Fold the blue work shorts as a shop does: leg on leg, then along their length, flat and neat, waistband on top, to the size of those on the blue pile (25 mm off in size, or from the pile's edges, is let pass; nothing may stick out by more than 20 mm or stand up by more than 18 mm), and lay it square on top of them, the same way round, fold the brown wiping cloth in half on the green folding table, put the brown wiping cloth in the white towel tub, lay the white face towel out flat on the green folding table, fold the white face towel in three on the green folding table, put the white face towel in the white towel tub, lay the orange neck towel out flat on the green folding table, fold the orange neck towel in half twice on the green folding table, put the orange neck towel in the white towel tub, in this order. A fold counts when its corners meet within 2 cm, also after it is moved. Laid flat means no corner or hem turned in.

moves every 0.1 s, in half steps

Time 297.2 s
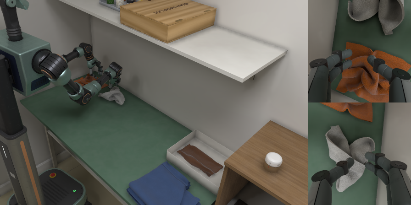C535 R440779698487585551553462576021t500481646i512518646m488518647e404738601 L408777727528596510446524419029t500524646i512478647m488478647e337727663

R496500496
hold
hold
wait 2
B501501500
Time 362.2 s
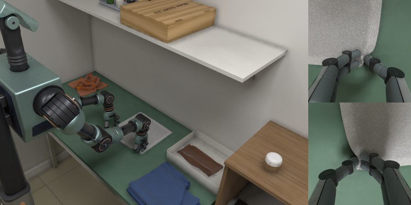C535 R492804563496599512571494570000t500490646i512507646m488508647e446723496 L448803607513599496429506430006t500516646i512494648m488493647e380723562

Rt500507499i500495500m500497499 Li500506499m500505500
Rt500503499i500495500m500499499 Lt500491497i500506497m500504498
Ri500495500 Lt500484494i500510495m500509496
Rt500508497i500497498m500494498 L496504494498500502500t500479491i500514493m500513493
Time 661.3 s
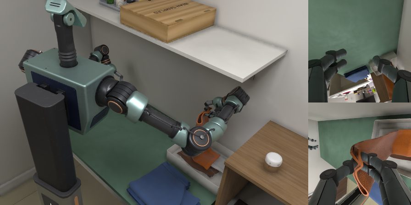C535 R576720547461576552566562458000t500491647i512506647m488505647e546689458 L450748644537586465591473531051t500534645i512467647m488466647e393712594

R490516516498504502500
R490514516498504502500
R490514518498504500500
R490516518498504500500
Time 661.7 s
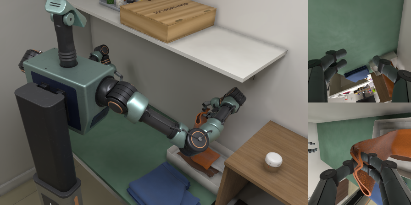C535 R575724551462577552564562455000t500491647i512506647m488505647e545694462 L450748644537586465591473531051t500534645i512467647m488466647e393712594

R490516516498504500500
R490514516496504500500
R492514516
R492514516498504500500
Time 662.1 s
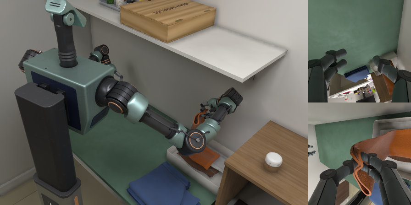C535 R573728555463578551562561451000t500491647i512506647m488505647e543698467 L450748644537586465591473531051t500534645i512467647m488466647e393712594

R490516518498504500500
R492516518498504500500
R492516516498504500500
R492514516498504498500
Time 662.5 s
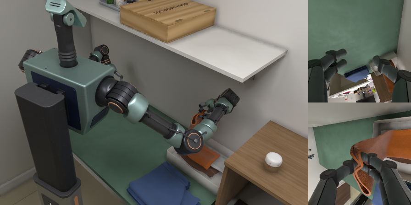C535 R572732559464579550560561448000t500491647i512506647m488505647e541702471 L450748644537586465591473531051t500534645i512467647m488466647e393712594

R492514518498504498500
R490516518498502500500
R490516516496502500500
R492516516496504500500
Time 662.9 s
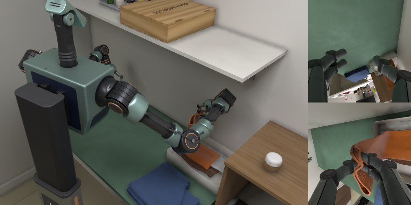C535 R571736563466580549560559446000t500491647i512506647m488506647e539705475 L450748644537586465591473531051t500534645i512467647m488466647e393712594

R492516516498504500500
R490516516498504500500
R490516516
R492516514498502500500
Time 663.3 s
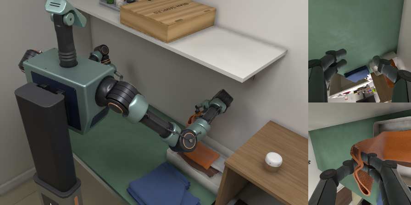C535 R569741567466580549558559444000t500491647i512506647m488506647e537708479 L450748644537586465591473531051t500534645i512467647m488466647e393712594

R490516514496502500500
R490516514
R490516514498500500500
R492518514498500500500
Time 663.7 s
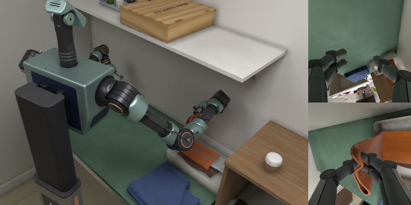C535 R568745571466581547558558442000t500491647i512506647m488506647e535710484 L450748644537586465591473531051t500534645i512467647m488466647e393712594

R490518514496502500500
R490516512
R492514512
R494508508498500498500
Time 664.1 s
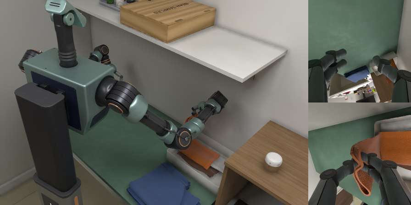C535 R566749574467582546557557440000t500491647i512506647m488506647e533712488 L450748644537586465591473531051t500534645i512467647m488466647e393712594

R494504504
hold
R498500498
hold
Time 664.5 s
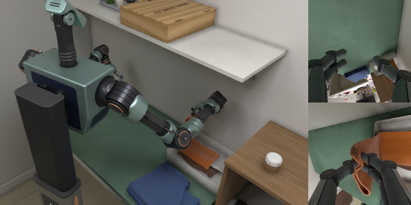C535 R566750574467583545557556440000t500491647i512506647m488506647e532712489 L450748644537586465591473531051t500534645i512467647m488466647e393712594

hold
hold
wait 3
R498496498 L498500498
L498504498
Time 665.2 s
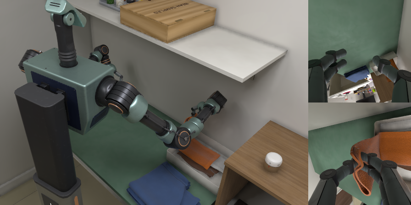C535 R566750574467583545557556440000t500491647i512506647m488506647e532712489 L450748644537586465591473531051t500534645i512467647m488466647e393712594

Re504508506 L498510498e502508502
R498496500e506516506 L498516498e502518502
Re506518506 L498520498e502522504
Re508520504 L498524498e502526502
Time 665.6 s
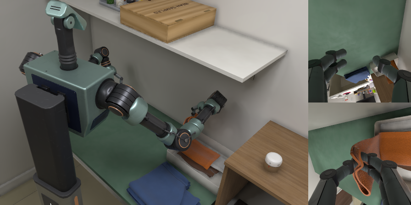C535 R566749574467583545558556440000t500491647i512506647m488506647e533715489 L450752644537586465591473531051t500534645i512467647m488466647e393716594

R498496498e508524504 L498530498e502530502
R498494498500500502500e510526506 L498534498e502534504
Re510528506 L498536500e502536504
Re510530506 L498538500e502538502
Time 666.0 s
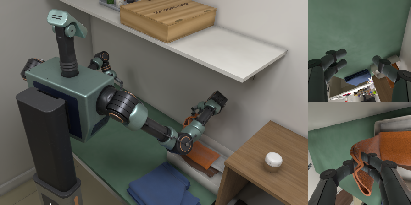C535 R566749574467583546557556440000t500491647i512506647m488506647e535721489 L450760644537586465591473531051t500534645i512467647m488466647e393724594

Re510530506 L498540498e502538502
R498498498e508530508 L496540498e502538502
Re508528508 L496538498e502538502
Re508528510 L498534498e502536502
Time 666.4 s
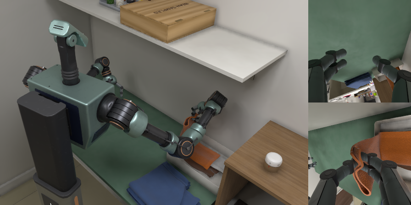C535 R566749574467583545557556440000t500491647i512506647m488506647e537727490 L450769644537586465591473531051t500534645i512467647m488466647e392733594

Re508524510 L498532498e502532502
Re504520510 L498528500e502528502
R496498498e504518508 L498524500e502522502
Re504514508 L498518498e502518502
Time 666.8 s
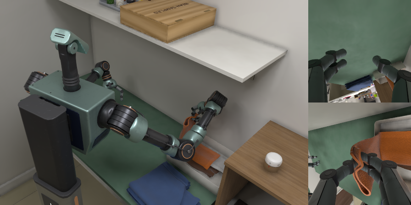C535 R566749574467583545557556440000t500491647i512506647m488506647e539732491 L450776644537586465591473531051t500534645i512467647m488466647e393740594

L498514498e502512502
R498500498 L498508498e502506502
hold
hold
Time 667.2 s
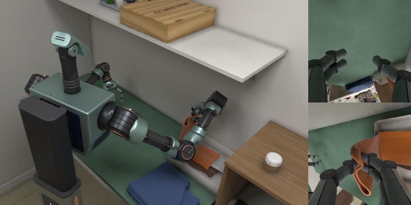C535 R566750574466583545557556440000t500491647i512506647m488506647e539733491 L450778644537586465591473531051t500534645i512467647m488466647e393742594

hold
hold
R500500496
R504502494500500498500
R508504490
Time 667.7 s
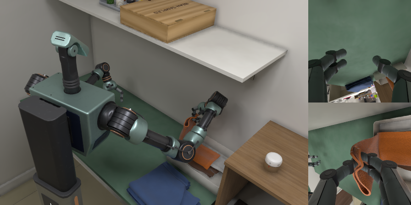C535 R567750573467583545557556440000t500491647i512506647m488506647e540733491 L450778644537586465591473531051t500534645i512467647m488466647e393742594

R510506488498502498500
R514508486
R516508484498500498500
R516510482
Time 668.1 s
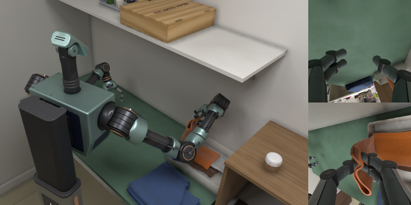C535 R570752571468584545557554439000t500491647i512506647m488506647e540733489 L450778644537586465591473531051t500534645i512467647m488466647e393742594

R516510484498500498500
R516510484
R516508484498500498500
R516510484
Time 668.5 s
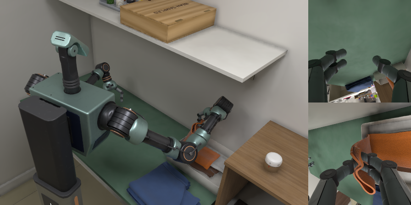C535 R575755567469585543558553438000t500491647i512506647m488506647e541732487 L450778644537586465591473531051t500534645i512467647m488466647e393742594

R514510484498502498500
R514510484498502496500
R516510484
R516510484498500498500
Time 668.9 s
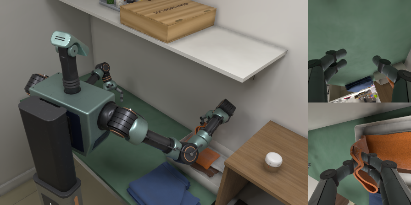C535 R579758564471586542559551437000t500491647i512506647m488506647e542731485 L450778644537586465591473531051t500534645i512467647m488466647e393742594

R514510484
R514512484498500498500
R514512484
R514512484498500498500
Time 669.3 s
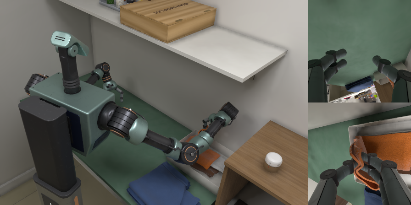C535 R582761561471586541559550437000t500491647i512506647m488506647e542730484 L450778644537586465591473531051t500534645i512467647m488466647e393742594

R514512484
R512514486498500498500
R512514486498500496500
R512514486498500496500
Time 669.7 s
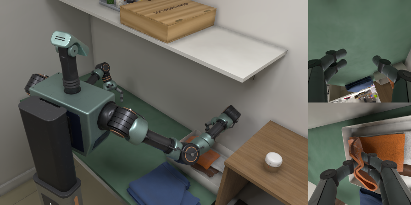C535 R586765558473588540560548436000t500491647i512506647m488506647e543730484 L450778644537586465591473531051t500534645i512467647m488466647e393742594

R512516486496500498500
R510518488496500498500
R510516490498500496500
R510518488498500496500
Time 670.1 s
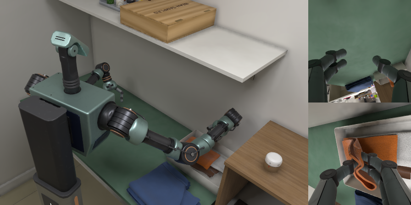C535 R589769556474589538561545435000t500491647i512506647m488506647e543730484 L450778644537586465591473531051t500534645i512467647m488466647e393742594

R510518488
R508518490498500498500
R508520490496500496500
R508520490496500496500
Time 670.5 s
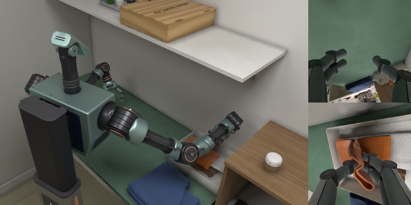C535 R592773554476590536562543434000t500491647i512506647m488506647e543730484 L450778644537586465591473531051t500534645i512467647m488466647e393742594

R506520492496500496500
R506518494496500496500
R506520492496502496500
R504520492498500496500
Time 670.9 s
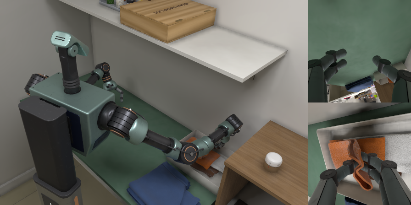C535 R594779552478592534563539433000t500491647i512506647m488506647e542731485 L450778644537586465591473531051t500534645i512467647m488466647e393742594

R504516494498500496500
R502512496
R500506498498500498500
R498502498
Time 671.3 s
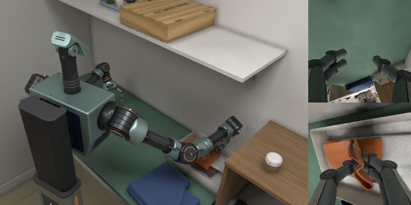C535 R595782551480592532563537432000t500491647i512506647m488506647e541731486 L450778644537586465591473531051t500534645i512467647m488466647e393742594

hold
hold
hold
R500498498
R502500496
